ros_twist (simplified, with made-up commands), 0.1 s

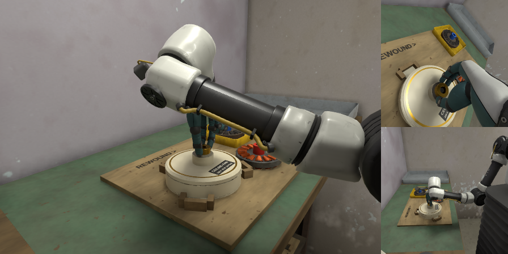R 432 -348 99, 0 0 -100, 5 -100 0, 31, tips 13 22 125, 24 68 125, 5 68 125, -10 43 56, -22 42 51. Base. Camera 231 122 295, 42 -86 -29, -90 -43 -3

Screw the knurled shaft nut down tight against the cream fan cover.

twist: {linear: {x: 0.005, y: -0.004, z: -0.001}, angular: {x: 0.01, y: 0.04, z: 1.54}}
gripper: {position: 0.041}
thumb: {thumb_x: 0.003, thumb_y: -0.009, thumb_z: 0.001}
index: {index_x: 0.000, index_y: 0.000, index_z: 0.000}
middle: {middle_x: 0.000, middle_y: 0.011, middle_z: 0.000}
ring: {ring_x: 0.001, ring_y: -0.006, ring_z: 0.016}
little: {little_x: -0.002, little_y: -0.005, little_z: 0.015}
cmd_vel: {linear: {x: 0.000, y: 0.000}, angular: {z: 0.00}}
